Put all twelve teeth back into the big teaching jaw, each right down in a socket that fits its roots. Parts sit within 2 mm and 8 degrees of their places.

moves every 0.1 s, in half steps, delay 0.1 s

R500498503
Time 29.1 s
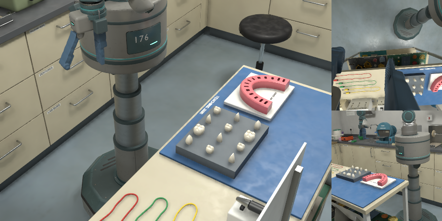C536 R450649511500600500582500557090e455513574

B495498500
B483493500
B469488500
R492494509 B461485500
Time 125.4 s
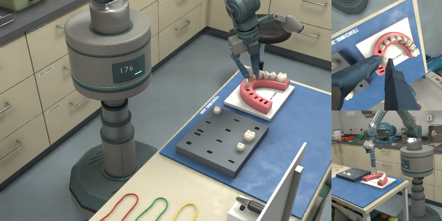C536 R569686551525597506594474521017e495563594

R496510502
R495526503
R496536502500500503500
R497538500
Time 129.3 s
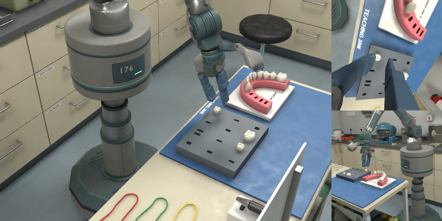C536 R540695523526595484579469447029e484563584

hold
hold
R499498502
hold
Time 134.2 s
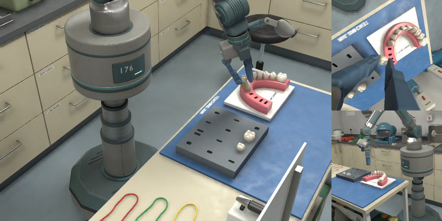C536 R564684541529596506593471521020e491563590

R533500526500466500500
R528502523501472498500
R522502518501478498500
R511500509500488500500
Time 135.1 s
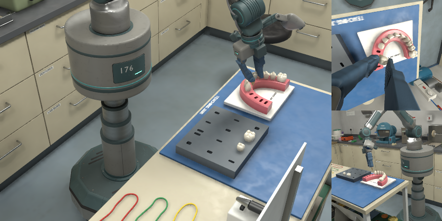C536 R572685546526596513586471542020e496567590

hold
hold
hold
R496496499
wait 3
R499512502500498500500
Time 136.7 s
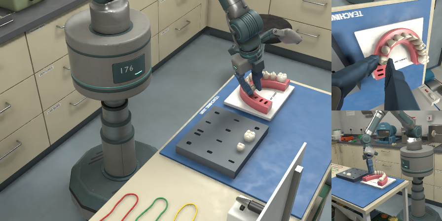C536 R572698546526596513586471543020e501574585

R497508500
R497502500
hold
hold
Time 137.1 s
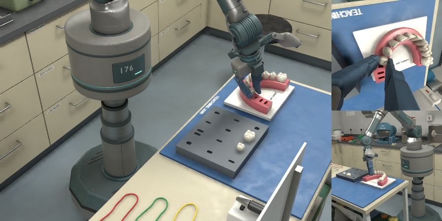C536 R572700546526596513586471543020e501574585

R497500500500500500510
R497500500500500500509
hold
R497498500
R497492500
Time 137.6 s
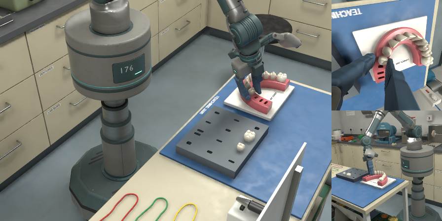C536 R572700546526596513586471543029e501575585

R497480500
R499466502
R497454503
R497452495500504500500
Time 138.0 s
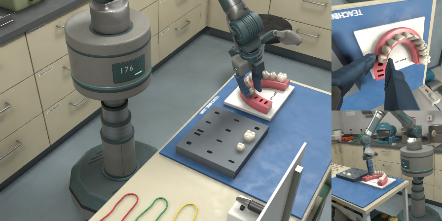C536 R572696546526596513586471543029e500572587

R492460481500508500500
R486474463500516500500
R482484446500524500500
R479492434501530498500
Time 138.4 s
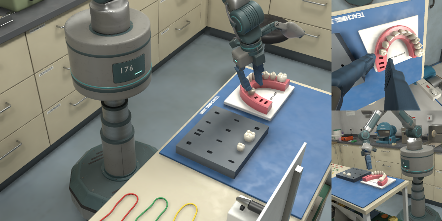C536 R570689540527596510589471535029e496570585

R477498427501534498500
R475498423500536500500
R473498422498536499500
R475498423498536499500
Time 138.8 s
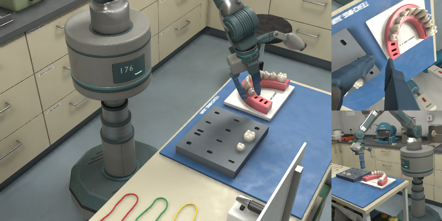C536 R566689524529596504595471511029e494573579

R475498423498536499500
R475498423497536500500
R475500423497534500500
R475500423498534499500
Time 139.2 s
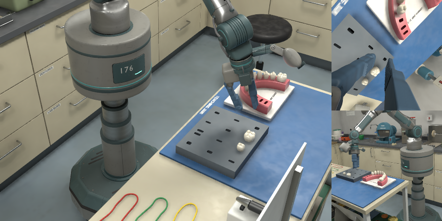C536 R561689507529595496594470485029e491577573

R473504422498536499500
R473508422498536499500
R474516425497536500500
R476520431497532500500
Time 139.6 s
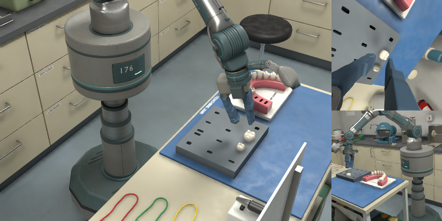C536 R555691490528595489587470461029e490584566

R483520445497526500500
R486516463497518500500
R494508482
R498500496498502499500
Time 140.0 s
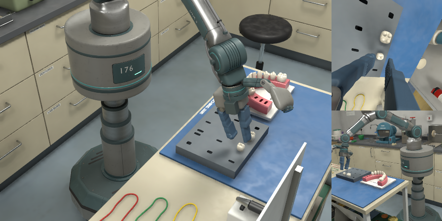C536 R552695479525595483579470447029e490589562

hold
hold
hold
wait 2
R499496504
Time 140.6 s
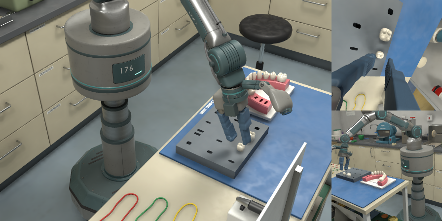C536 R552695479526595483579469447029e490589562

hold
R500498503
R500498503
hold
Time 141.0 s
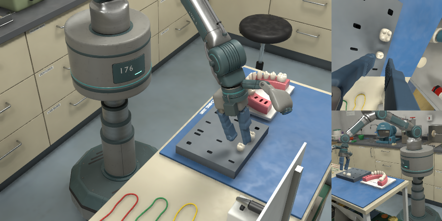C536 R552695479526595483579469447029e490589562

R499498502
R500510500
R498522499500502500500
R500530500
R499528502
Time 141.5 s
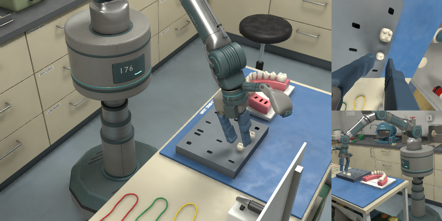C536 R552699479526595483579469446029e491592561

R497524503
R496518505
R497510503
R497502503
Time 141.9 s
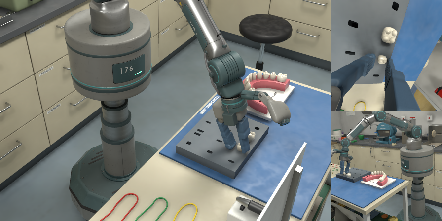C536 R552704479526595483578469446029e491594560

hold
hold
R499498502500500500486
hold
hold
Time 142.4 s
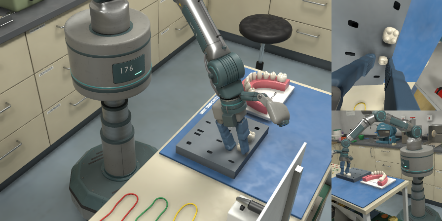C536 R552704479526595483578469446028e491594560

hold
hold
R499496502500500500492
hold
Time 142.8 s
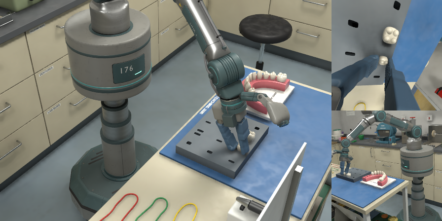C536 R552705479526595483579469446021e491594560

hold
R499490502
R499480502
R500462503
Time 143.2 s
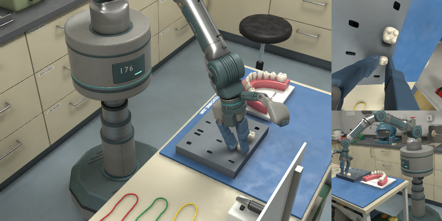C536 R552703479525595483579469446020e491593560

R501450506
R504442514500494500500
R507442526500486500500
R513448541500478500500
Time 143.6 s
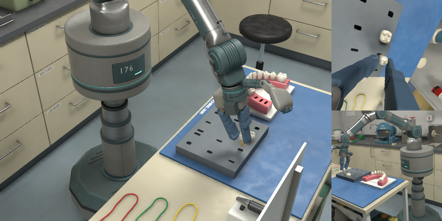C536 R553692482526595484581469450020e490586564

R517456552500472500500
R521470560500466500500
R524480566502462501500
R525490567502462501500
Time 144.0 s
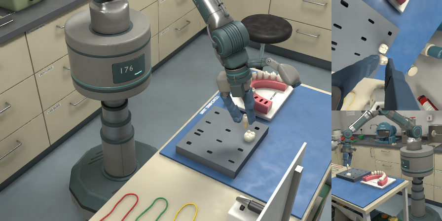C536 R558686494529595490591469471020e490579570

R524492566502464501500
R523494567503464500500
R523492567501462498500
R521494569500462500500
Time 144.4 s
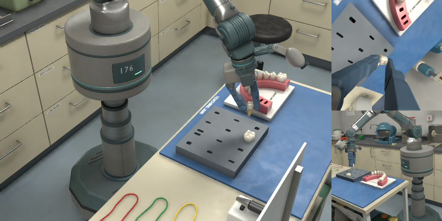C536 R563684508530595498595470497020e492576574

R521494569502462501500
R523494567502464501500
R522494564500464500500
R521496566500462500500
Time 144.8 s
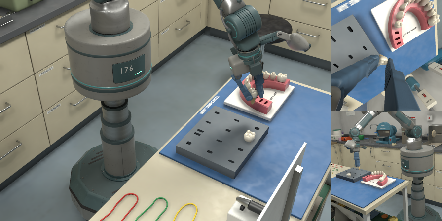C536 R568684522529596506593471524020e494573579

R521496566503462500500
R521498566503464500500
R520500565500464500500
R516502557500470500500
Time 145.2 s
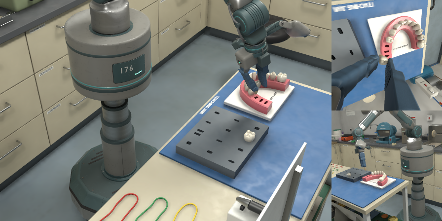C536 R573684536525596514582471549020e498572584

R512502543502476501500
R507500523502486501500
R501498508
R497498503501500498500
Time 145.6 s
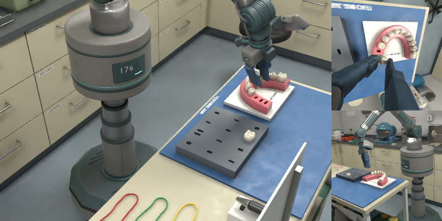C536 R575685542523596517577471558020e500573585

hold
hold
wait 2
R496496499
hold
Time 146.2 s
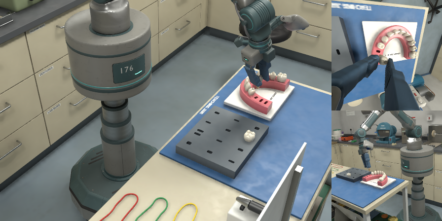C536 R575685542523596518576471557020e500573585

R496496499
hold
hold
hold
R497512500
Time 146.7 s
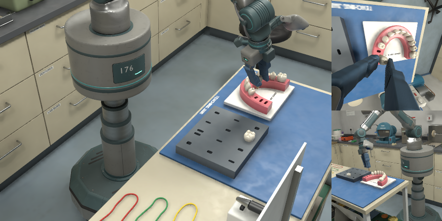C536 R575685541523596518576471557020e499573585

R499528502
R499538502
R497538500
R497534500
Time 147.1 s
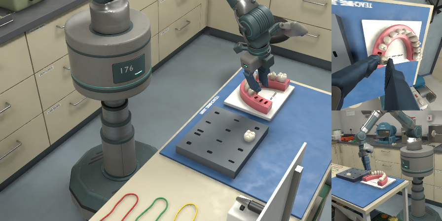C536 R575692541523596518576471557020e502576583

R497532500
R496528502
R496522502
R497514500
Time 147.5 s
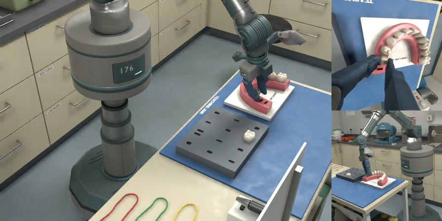C536 R575699541523596518576471557020e503579581

R497508500
R497502500
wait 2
R497498500500498500510
R497498500500498500509
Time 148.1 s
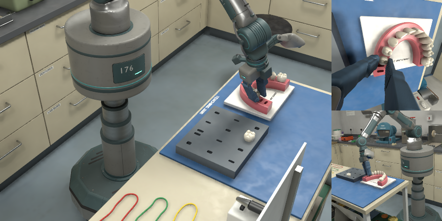C536 R575700541523596518576471557020e504580581

R497498500500500500500
hold
hold
hold
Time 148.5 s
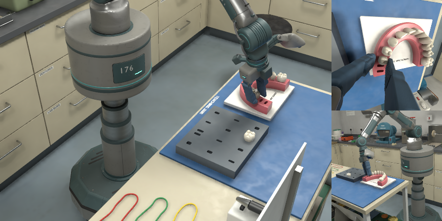C536 R575700542523596518576471558029e504580581

R497492500
R499482502
R497466503
R497454503
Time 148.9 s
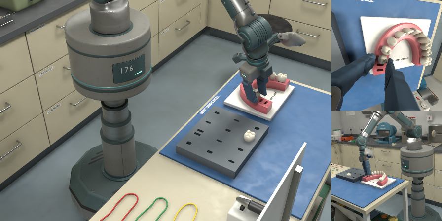C536 R575697542523596518576471558029e503578582

R497452497500504500500
R494460488500510500500
R492474475500516500507
R489484463501524498500
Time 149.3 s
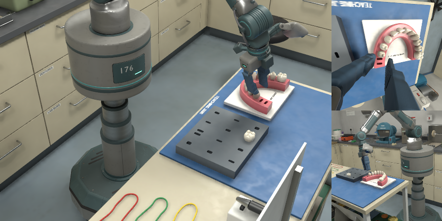C536 R574689539524596516580471552032e500575583

R487490456501532498500
R485496452500536500500
R483498451498536499500
R485498449498536499500
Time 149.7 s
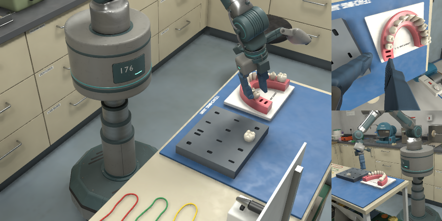C536 R572689529528595510590470530036e497575580

R483496448500538497500
R485496449498538499500
R483498448498538499500
R485498449498538499500
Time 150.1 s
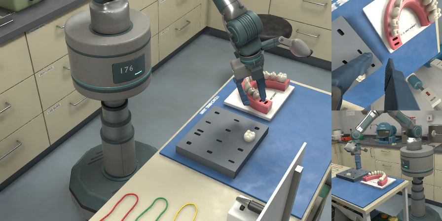C536 R569688517531595502595469504036e495576577

R485498449498536499500
R483498448498536499500
R483500448498538499500
R483502448498538499500
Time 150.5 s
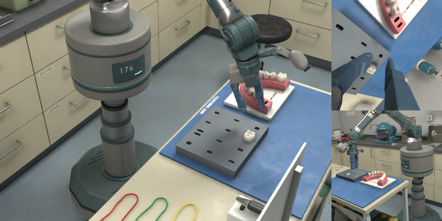C536 R566689506531595493592468477036e494578574

R482508449498536499500
R482514449498536499500
R485518455498534499500
R489520463497528500500
